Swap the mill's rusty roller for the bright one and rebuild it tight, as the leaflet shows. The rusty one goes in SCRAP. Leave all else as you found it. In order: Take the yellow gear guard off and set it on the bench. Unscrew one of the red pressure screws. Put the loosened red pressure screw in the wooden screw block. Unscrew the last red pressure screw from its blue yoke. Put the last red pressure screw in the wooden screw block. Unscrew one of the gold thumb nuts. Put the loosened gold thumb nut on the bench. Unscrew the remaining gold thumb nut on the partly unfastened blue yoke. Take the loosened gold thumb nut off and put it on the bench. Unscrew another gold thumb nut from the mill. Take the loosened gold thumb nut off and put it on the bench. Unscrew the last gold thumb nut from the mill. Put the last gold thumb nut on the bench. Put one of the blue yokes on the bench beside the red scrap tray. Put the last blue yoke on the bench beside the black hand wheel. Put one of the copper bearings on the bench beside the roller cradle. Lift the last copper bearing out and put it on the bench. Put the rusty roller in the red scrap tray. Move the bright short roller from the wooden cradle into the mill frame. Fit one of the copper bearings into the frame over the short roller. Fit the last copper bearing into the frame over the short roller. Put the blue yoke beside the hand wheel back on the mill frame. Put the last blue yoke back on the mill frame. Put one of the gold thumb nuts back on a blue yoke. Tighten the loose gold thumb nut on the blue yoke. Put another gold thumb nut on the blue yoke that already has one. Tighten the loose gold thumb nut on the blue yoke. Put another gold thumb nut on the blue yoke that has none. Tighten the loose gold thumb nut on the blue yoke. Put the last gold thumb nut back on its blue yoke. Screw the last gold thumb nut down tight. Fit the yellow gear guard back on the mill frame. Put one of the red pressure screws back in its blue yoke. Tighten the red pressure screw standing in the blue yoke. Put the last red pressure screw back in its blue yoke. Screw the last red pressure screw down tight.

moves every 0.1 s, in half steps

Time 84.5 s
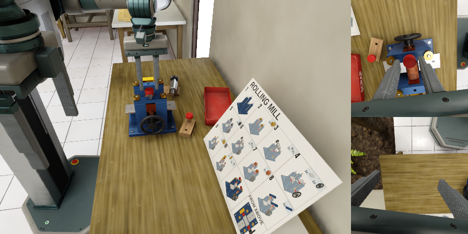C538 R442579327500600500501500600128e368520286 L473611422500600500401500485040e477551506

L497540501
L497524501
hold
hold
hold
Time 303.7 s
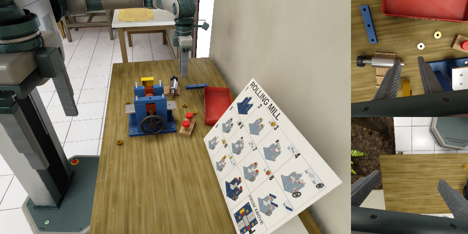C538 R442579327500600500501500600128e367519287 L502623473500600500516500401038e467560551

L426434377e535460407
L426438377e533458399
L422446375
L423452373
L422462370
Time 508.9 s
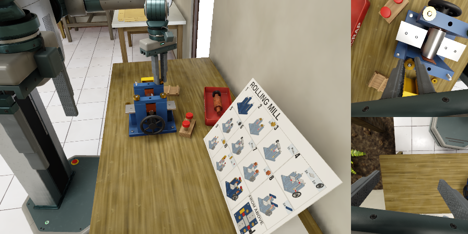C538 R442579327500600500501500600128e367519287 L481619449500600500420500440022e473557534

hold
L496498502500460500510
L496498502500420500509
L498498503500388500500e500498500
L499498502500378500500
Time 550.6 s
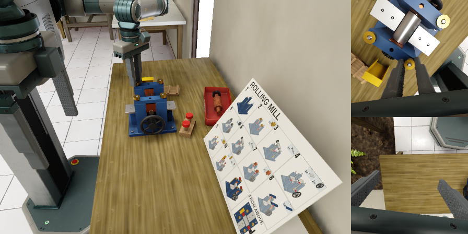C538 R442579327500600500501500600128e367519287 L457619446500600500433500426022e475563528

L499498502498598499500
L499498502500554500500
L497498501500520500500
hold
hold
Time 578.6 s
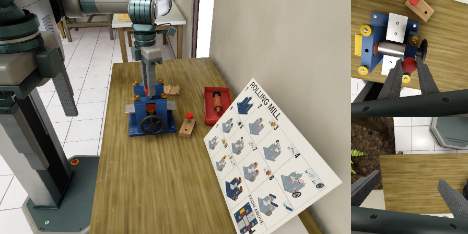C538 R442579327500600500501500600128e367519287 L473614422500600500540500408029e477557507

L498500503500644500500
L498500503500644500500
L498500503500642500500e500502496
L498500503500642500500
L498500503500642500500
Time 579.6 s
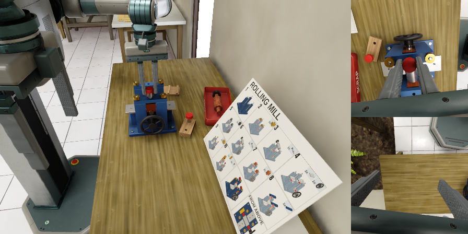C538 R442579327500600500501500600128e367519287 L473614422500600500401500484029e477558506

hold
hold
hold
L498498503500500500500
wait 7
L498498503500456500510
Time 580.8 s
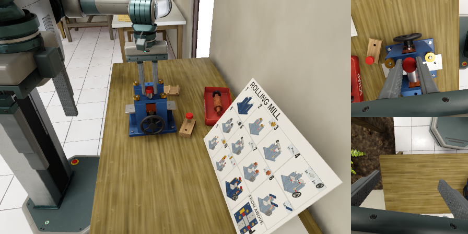C538 R442579327500600500501500600128e367519287 L473614422500600500401500487029e477558506

L498498503500412500509
L497498501500374500500
L497498501500362500500
L497500501500356500500
L499500502500354500500
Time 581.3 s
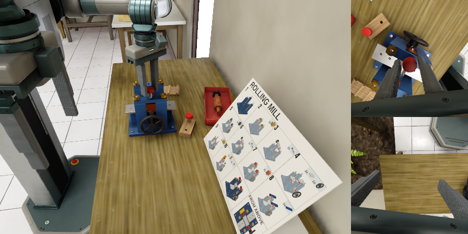C538 R442579327500600500501500600128e367519287 L473614422500600500438500421038e477559506

L499498502500354500500e501494498
L499498502500354500500
L496498502501354498500
L496498502501354498500
L497498501500356500500
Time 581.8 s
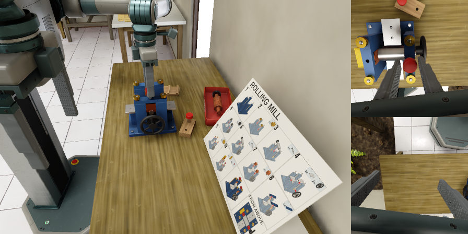C538 R442579327500600500501500600128e367519287 L473614422500600500536500407038e477558506

L499498502500356500500
L499498502500354500500
L498498503500354500500e500494500
L496498502500354500500
L498498503500354500500
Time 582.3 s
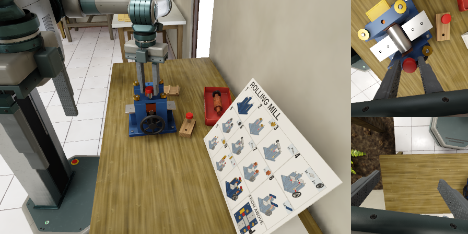C538 R442579327500600500501500600128e367519287 L473614422500600500598500482038e477557506

L499498502500354500500
L499498502500354500500
L497498501500354500500e500494500
L497498501500354500500
L496498502500354500500
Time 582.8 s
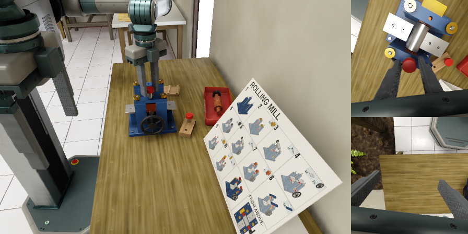C538 R442579327500600500501500600128e367519287 L473614422500600500573500568038e477556506

L498498503500354500500
L498498503500356500500
L499498502500356500500
L499498502500354500500e500496500
L497498501500358500500
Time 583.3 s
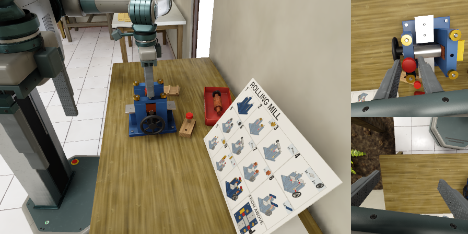C538 R442579327500600500501500600128e367519287 L473614422500600500470500595038e477556506

L496498502500380500500
L496498502500412500500
L498498503500448500500
hold
hold
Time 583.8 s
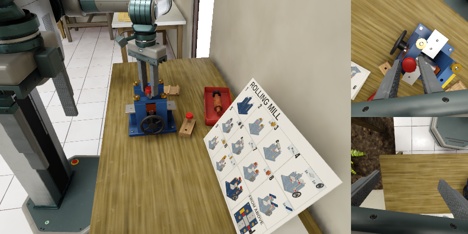C538 R442579327500600500501500600128e367519287 L473614422500600500422499562038e477555506

L497498501498498499487
hold
hold
hold
L496498502500504500500
L496498502500542500495
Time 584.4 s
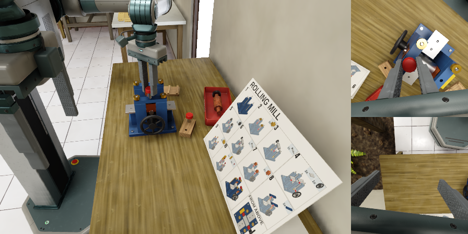C538 R442579327500600500501500600128e367519287 L473614422500600500420500561029e477555507

L496498502500588500500
L496500502500626500500
Re503500502 L496500502500642500500e499500497
L496500502500646500500
L496498502500648500500
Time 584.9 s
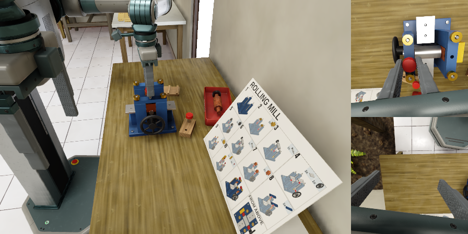C538 R442579327500600500501500600128e367519287 L473614422500600500486500599029e477555506

L496498502500648500500
L496498502500648500500
L496500502500648500500
L496500502500650500500
L498500503500650500500
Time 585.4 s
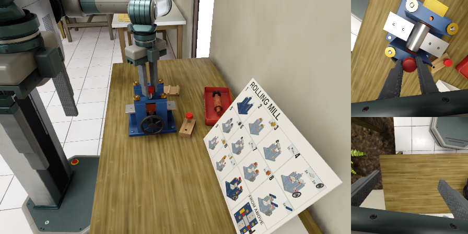C538 R442579327500600500501500600128e367519287 L473614422500600500571500570029e477557506

L498500503500650500500
L498498503500648500500e501502498
L498498503500648500500
L498498503500648500500
L498498503500648500500
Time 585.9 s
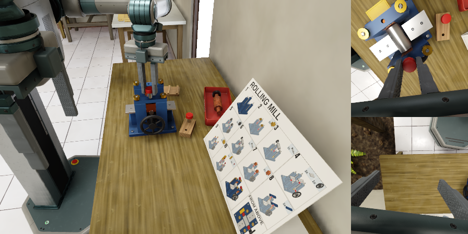C538 R442579327500600500501500600128e367519287 L473614422500600500593500463029e477558506

L498498503500648500500
L498500503500648500500
L498500503500648500500e500498496
L498500503500648500500
L498500503500648500500
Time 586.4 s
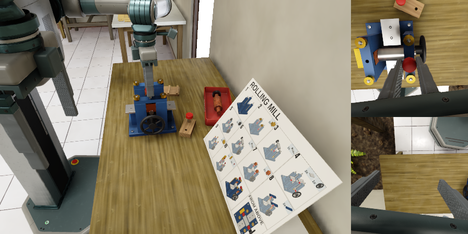C538 R442579327500600500501500600128e367519287 L473614422500600500525500403029e477558506

L498500503500648500500
L498500503500648500500
L499498502500648500500
L499498502500648500500
L499498502500644500500
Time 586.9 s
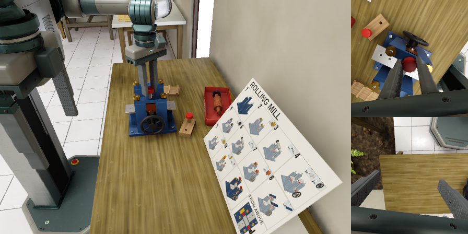C538 R442579327500600500501500600128e367519287 L473614422500600500429500430029e477559506

L499498502500606500500
L499498502498562499500
hold
hold
hold
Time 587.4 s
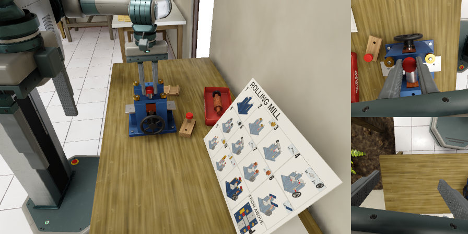C538 R442579327500600500501500600128e367519287 L473614422500600500402500480029e477559506

hold
L499498502500454500510e500490496
L499498502500408500509
L499498502500370500500
L496498502500358500500
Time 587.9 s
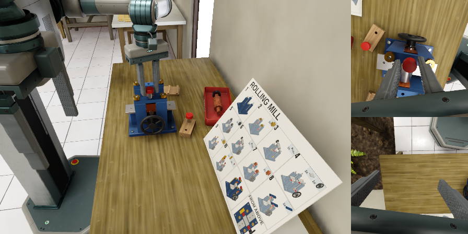C538 R442579327500600500501500600128e367519287 L473614422500600500417500445038e477558506

L496498502501356498500
L496498502501354498500
L499500502500354500500
L499498502500354500500
L499498502500354500500e502496501
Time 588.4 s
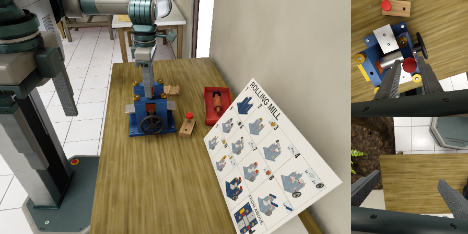C538 R442579327500600500501500600128e367519287 L473614422500600500494500400038e477559506

L498498503500354500500
L496498502500354500500
L496498502500356500500
L497498501500356500500
L499498502500354500500
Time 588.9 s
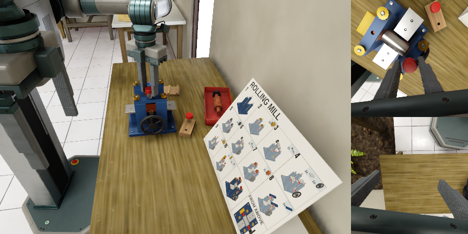C538 R442579327500600500501500600128e367519287 L473614422500600500587500452038e477558506

L499498502500354500500e499494497
L498498503500354500500
L498498503500354500500
L496498502500354500500
L497498501500354500500
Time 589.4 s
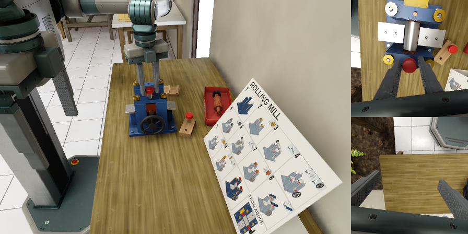C538 R442579327500600500501500600128e367519287 L473614422500600500591500541038e477557507

L497498501500354500500
L499498502500354500500e500494500
L499498502500354500500
L498498503500356500500
L498500503500356500500
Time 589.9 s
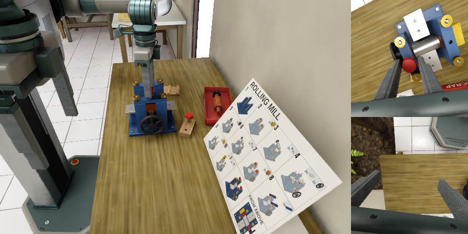C538 R442579327500600500501500600128e367519287 L473614422500600500501500600038e477556506

L496498502500354500500
L499498502500358500500
L497498501500384500500e500496500
L499498502500416500500
L496498502500452500500
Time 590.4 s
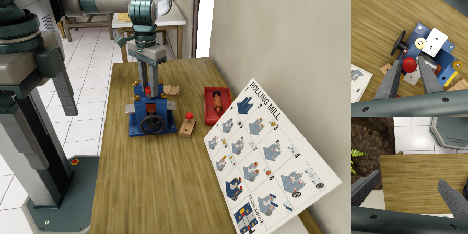C538 R442579327500600500501500600128e367519287 L473614422500600500423500564038e477555506

L498498503498476499500
hold
L499498502498498499487
L497498501500500500500
hold
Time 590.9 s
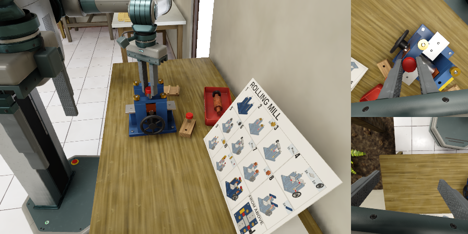C538 R442579327500600500501500600128e367519287 L473614422500600500416500555029e477555507

hold
L497498501500508500500
L497498501500548500495
L497498501500592500500
L496498502500628500500
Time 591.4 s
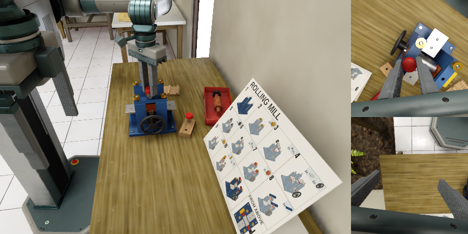C538 R442579327500600500501500600128e367519287 L473614422500600500429500571029e477556507

L496498502500642500500
L496498502500646500500
L496498502500648500500e500500500
L496498502500648500500
L496498502500650500500
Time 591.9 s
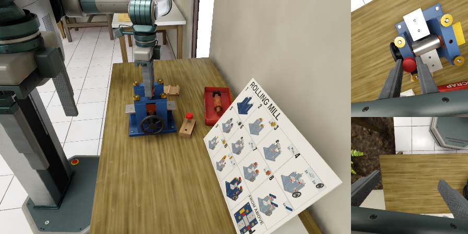C538 R442579327500600500501500600128e367519287 L473614422500600500512500599029e477556507

L496498502500650500500
L495498504500650500500
L495498504500648500500
L497498505500648500500
L497498505500648500500
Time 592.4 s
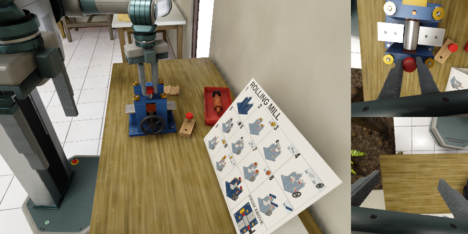C538 R442579327500600500501500600128e367519287 L473614422500600500592500539029e477557506

L497498505500650500500
L497498505500650500500
L498498503500650500500e501498498
L500498504501648498500
L500498504501648498500
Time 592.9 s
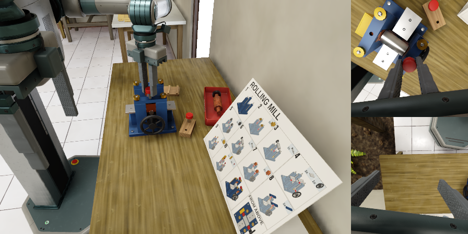C538 R442579327500600500501500600128e367519287 L473614422500600500573500431029e477558506

L500498504501648498500
L500498504500648500500
L500498504500648500500
L500498504500648500500
L501498503500648500500
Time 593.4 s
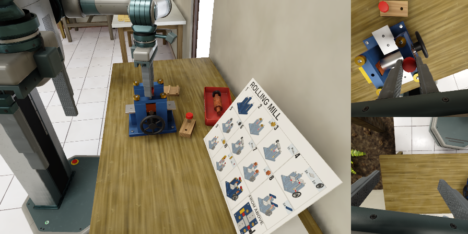C538 R442579327500600500501500600128e367519287 L473614422500600500477500403029e477559506

L501498503500648500500e500500500
L499498502498648499500
L499498502498640499500
L499498502498602499500
hold
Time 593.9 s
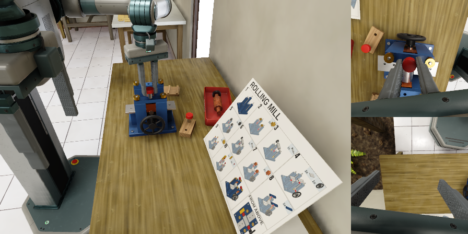C538 R442579327500600500501500600128e367519287 L473614422500600500409500459029e477559506

hold
L499498502500506500500
hold
hold
hold
